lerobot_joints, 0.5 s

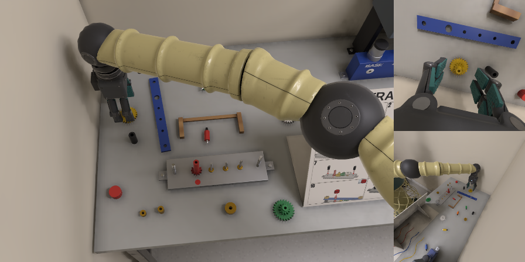R joints 95 -16 59 33 -60 -78 -31, 917 265 60, 0 0 -100, -97 25 0, 64. Torso joints 605. Camera 392 236 829, 44 -14 -89, -34 -94 -2
{"j1.pos": 95.0, "j2.pos": -16.5, "j3.pos": 59.3, "j4.pos": 32.9, "j5.pos": -60.0, "j6.pos": -77.7, "j7.pos": -30.6, "grip.pos": 58, "t1.pos": 605.0}

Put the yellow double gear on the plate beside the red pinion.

{"j1.pos": 92.2, "j2.pos": -17.4, "j3.pos": 57.6, "j4.pos": 30.8, "j5.pos": -60.0, "j6.pos": -75.8, "j7.pos": -31.5, "grip.pos": 58, "t1.pos": 605.1}
